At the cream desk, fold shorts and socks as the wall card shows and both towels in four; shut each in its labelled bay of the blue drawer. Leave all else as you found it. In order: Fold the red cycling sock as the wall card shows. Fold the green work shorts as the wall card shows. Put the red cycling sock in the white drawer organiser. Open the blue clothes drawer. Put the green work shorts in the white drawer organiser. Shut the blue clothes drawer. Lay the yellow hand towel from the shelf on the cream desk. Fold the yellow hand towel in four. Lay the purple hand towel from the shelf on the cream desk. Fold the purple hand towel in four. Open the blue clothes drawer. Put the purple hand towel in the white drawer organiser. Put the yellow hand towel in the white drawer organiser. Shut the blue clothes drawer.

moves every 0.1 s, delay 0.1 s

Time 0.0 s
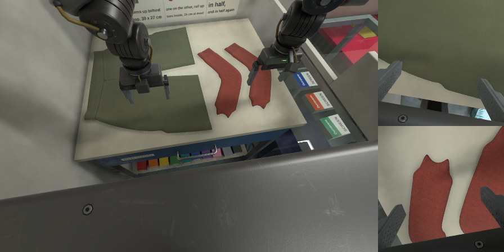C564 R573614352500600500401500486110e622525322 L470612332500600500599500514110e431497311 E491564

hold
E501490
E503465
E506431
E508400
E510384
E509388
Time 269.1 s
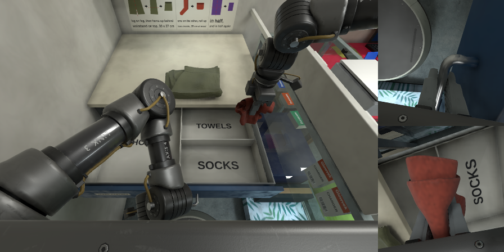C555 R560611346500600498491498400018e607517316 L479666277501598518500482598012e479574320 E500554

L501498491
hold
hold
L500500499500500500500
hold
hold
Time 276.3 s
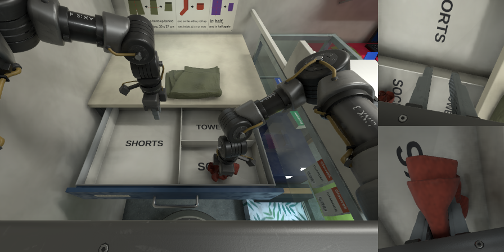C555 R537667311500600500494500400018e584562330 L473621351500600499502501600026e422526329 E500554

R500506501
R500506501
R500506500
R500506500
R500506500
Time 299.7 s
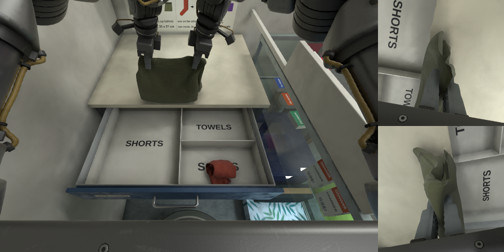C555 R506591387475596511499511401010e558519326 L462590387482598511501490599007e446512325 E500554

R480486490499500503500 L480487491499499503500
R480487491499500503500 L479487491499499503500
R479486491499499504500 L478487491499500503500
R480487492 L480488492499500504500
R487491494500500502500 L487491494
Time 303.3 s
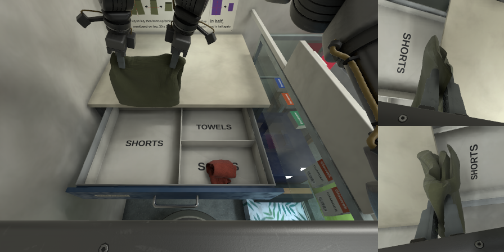C555 R487583375468594511499511401010e556516325 L443583375474596511501489599007e427500318 E500554

R486501486501500502500 L484502486501499502500
R486503486502500502500 L485504487501499502500
R488507487502500502500 L486508487502500502500
R490512489502499502500 L489513490
R493516492502500501500 L491517491503500501500
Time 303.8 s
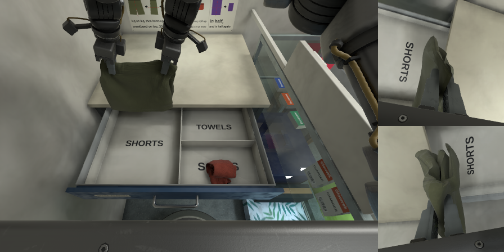C555 R480586369465593513498514401010e557518326 L436586369471595513501487599007e418499316 E500554

R495518494503500501500 L494519494503499500500
R496519495503500501500 L496520495503500500500
R498520496503500500500 L497521497503500500500
R500520498503500500500 L498521498503500501500
R500521498504500500500e502509503 L499521498503500501500
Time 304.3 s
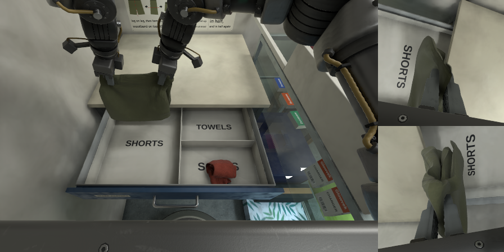C555 R478596366465592518499519402010e558524328 L434597366472594518501482598007e413504318 E500554

R500521499504500500500 L499520498504500500500
R500520498503500500500 L499520498504500500500
R500519499503499500500 L498519500504500500500
R500518501504499500500 L499518501504500501500
R501518502504500501500 L500518502504500501500
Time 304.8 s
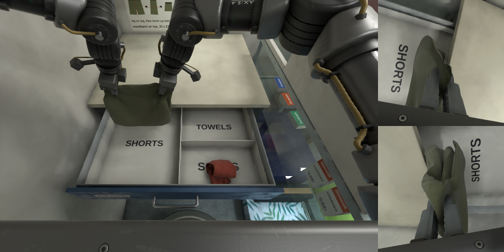C555 R477605366465591523499524403010e558529329 L433606366472593523501476597007e411509320 E500554

R501517501504500501500 L500518502504500501500
R502517501504500500500 L500518501504500500500
R501517499504500500500 L500517499504500500500e492519506
R501517497504500500500 L499517497504500500500
R500515495503500500500 L499516495503500500500
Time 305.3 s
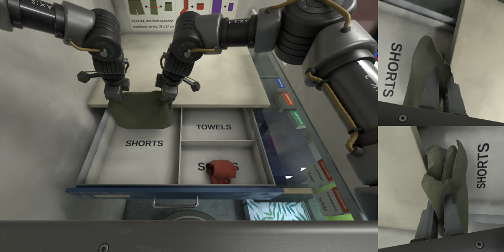C555 R477615366465589529499531405010e559535330 L433616366472591529501470595007e409518323 E500554

R501513494502500500500 L500513494502500501500
R501511492502500501500 L500511492502500501500
R501510491 L500510491
R500510490502500500500 L499510490502499500500
R500509490 L499510490
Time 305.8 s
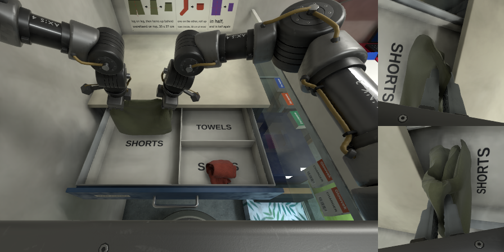C555 R477621363465588532499533406010e559539331 L433621363472590532501467594007e408521324 E500554

R500509490 L499510490502500500500
R501509489501500501500e501502500 L500510490
R501512487e499506501 L500512488
R500515484500500500500e498510501 L499516485499500501500
R499517483499499500500e498511501 L499517483
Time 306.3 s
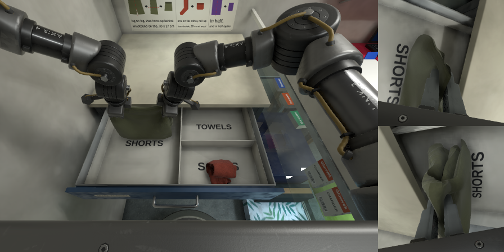C555 R477626357465588533498535406010e558542331 L433626358472590534501465594007e408525325 E500555

R500518483 L499518482
R500516482499500501500 L499517483499500500500
R500515481 L500517483
R500516481499500500500 L500517482
R500516482 L499516481499500501500
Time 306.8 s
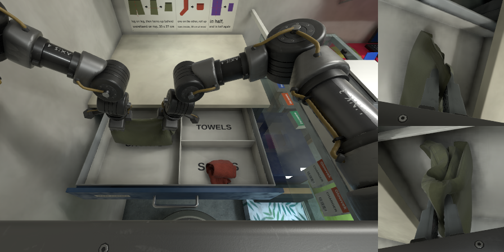C555 R477636348465588532499533406010e557549331 L433636348472591532501467594007e409532327 E500554

R500516482499500500500 L499516481
R500516481498500500500 L499516482499500500500
R500515481 L500516482499500500500
R500515481 L499516482
R500515481499500501500 L499516481499499501500e507512504
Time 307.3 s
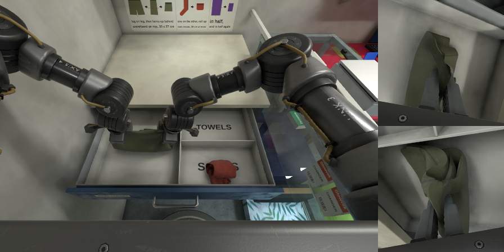C555 R477644339465589530499531405010e555555331 L432645339472591530501469595007e411539329 E500554

R500515482e496510499 L500515481e507512504
R500515482498500500500 L500515482498500501500e506513503
R500514482498499500500 L499515483e506514503
R500514483 L499515483498500500500e504515502
R500514483498500500500 L500515483498500500500e505515502
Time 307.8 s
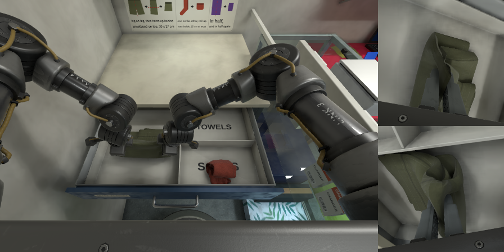C555 R476653330465590527499529404010e553561330 L432653330472592528501471596007e414546330 E500554

R500515482498500500500 L500516482e505516502
R500513482498500501500 L499513483498500500500e506514502
R500514482498500501500 L499514482
R500515482498500500500 L499515482498500500500
R499511483498500500500 L500512483498500501500
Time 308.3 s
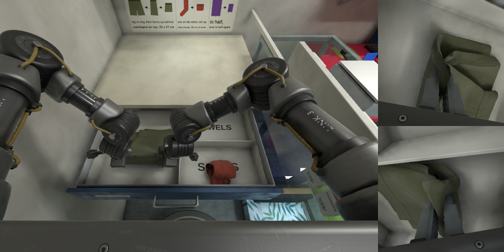C555 R476658322465590524499526403010e551567329 L432658322472593525501474597007e416553331 E500555

R500512482498500500500 L499514482498500501500
R501510484498500500500 L500511485498500500500
R501508488497500500500 L500508488498500500500
R500507490497500500500 L499506490497500500500
R500506490497500501500 L499507490497500501500
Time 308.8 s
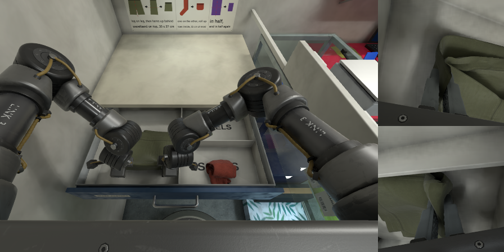C555 R476664314465591521498521402010e550573327 L432664314472594521501479598007e418559331 E500554

R500506490497499501500 L499507491497499501500
R500506490 L500506491
R500504494499500500500 L500504494499500500500
hold
hold
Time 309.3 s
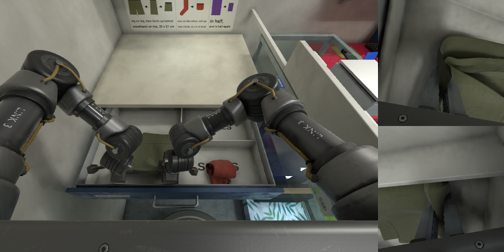C555 R476667311465592518499519402010e550575327 L431667311471594518501481598007e418562331 E500554

hold
R501498500500500500540 L500498500499500500540
R501496499500500500540 L499496500499500500540
R500494498500500500540 L499494498500500500540
R500493497500500500530 L500494497500500500540
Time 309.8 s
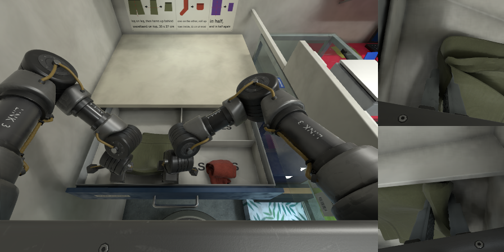C555 R476665310465592518498519402040e550574327 L431665311471594518501482598025e417561331 E500554

R501491496e498492502 L502492496500500500531
R503489495e498490502 L503489496
R504486496e500488503 L505486496
R505484496e501487503 L505484496
R506484498e502485504 L505484497
